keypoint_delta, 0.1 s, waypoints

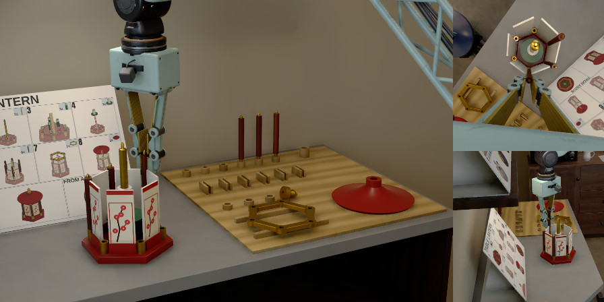R -165 517 1486, 0 100 0, -87 0 50, 14. Camera 675, 0 31 95, 100 0 0

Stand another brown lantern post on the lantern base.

R502512499488500507512500493
